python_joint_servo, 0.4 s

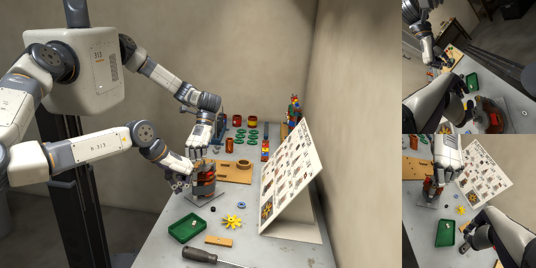R joints 34 64 -57 127 43 -57 32, 441 -202 178, -2 -1 -100, 86 50 -2, 0, tips 13 38 123, 19 48 125, 7 44 68, -10 41 61, -21 40 55. L joints 46 26 -62 101 74 -71 -45, 443 -15 165, 7 -1 -100, 24 97 0, 7, tips 17 -31 107, 18 -63 108, 7 -43 74, -10 -40 66, -22 -39 59. Torso joints 904. Base. Camera 668 -846 644, -22 89 -39, 97 24 -1
right.servo_j([0.598, 1.112, -0.989, 2.217, 0.756, -0.995, 0.558])
right.gripper.move(0.000)
right.move_thumb(0.013, 0.038, 0.123)
right.move_index(0.019, 0.048, 0.125)
right.move_middle(0.007, 0.044, 0.068)
right.move_ring(-0.010, 0.041, 0.061)
right.move_little(-0.021, 0.040, 0.055)
left.servo_j([0.801, 0.446, -1.080, 1.759, 1.298, -1.242, -0.791])
left.gripper.move(0.007)
left.move_thumb(0.017, -0.031, 0.107)
left.move_index(0.018, -0.063, 0.108)
left.move_middle(0.007, -0.043, 0.074)
left.move_ring(-0.010, -0.040, 0.066)
left.move_little(-0.022, -0.039, 0.059)
torso.move(0.904)
base.move(0.000, 0.000, 0.000)

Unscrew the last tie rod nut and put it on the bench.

right.move_thumb(0.014, 0.042, 0.122)
right.move_index(0.019, 0.051, 0.125)
left.servo_j([0.778, 0.442, -1.089, 1.735, 1.296, -1.221, -0.824])
left.move_middle(0.006, -0.043, 0.074)
left.move_little(-0.021, -0.039, 0.059)
